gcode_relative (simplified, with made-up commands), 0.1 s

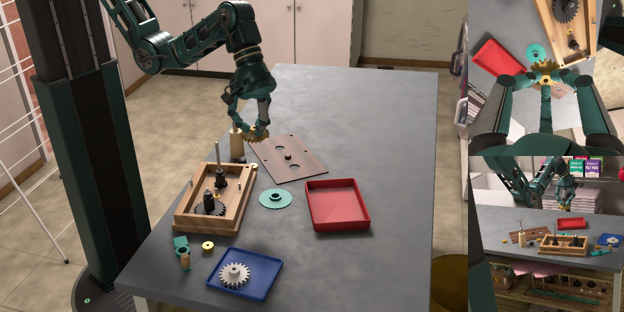R 542 60 216, -8 7 -99, -92 37 10, 18, tips 0 -17 152, 15 9 152, -15 9 151. Base. Camera 1213 -666 747, -61 59 -52, 73 68 -7

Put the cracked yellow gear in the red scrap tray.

G91 G1 X16.8 Y12.7 Z10.1 A0.2 B0.1 C1.7 S2.7
